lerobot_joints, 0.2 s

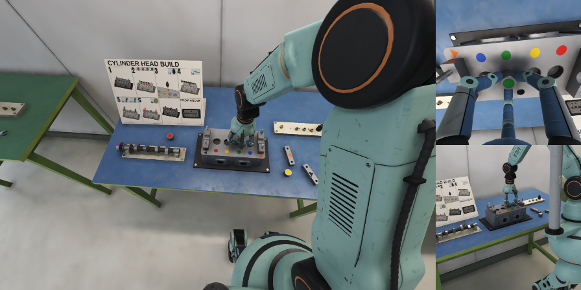R joints -19 26 114 -4 32 -33, 410 150 119, 1 1 -100, 58 82 1, 25, tips 0 -20 146, 18 10 146, -18 10 146. Torso joints 283. Base. Camera 38 215 736, 49 3 -87, 7 -100 0
{"j1.pos": -19.1, "j2.pos": 26.5, "j3.pos": 113.8, "j4.pos": -3.8, "j5.pos": 32.3, "j6.pos": -32.5, "grip.pos": 18, "thumb_x.pos": 0.0, "thumb_y.pos": -19.6, "thumb_z.pos": 146.2, "index_x.pos": 17.6, "index_y.pos": 10.5, "index_z.pos": 146.3, "middle_x.pos": -18.5, "middle_y.pos": 10.5, "middle_z.pos": 146.1, "t1.pos": 283.1, "forward.pos": 0.0, "left.pos": 0.0, "turn_left.pos": 0.0}

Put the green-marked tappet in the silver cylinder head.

{"j1.pos": -19.1, "j2.pos": 27.6, "j3.pos": 113.9, "j4.pos": -3.9, "j5.pos": 31.1, "j6.pos": -32.4, "grip.pos": 7, "thumb_x.pos": 0.0, "thumb_y.pos": -12.0, "thumb_z.pos": 142.9, "index_x.pos": 7.2, "index_y.pos": 4.3, "index_z.pos": 141.7, "middle_x.pos": -8.1, "middle_y.pos": 5.0, "middle_z.pos": 141.3, "t1.pos": 283.1, "forward.pos": 0.0, "left.pos": 0.0, "turn_left.pos": 0.0}
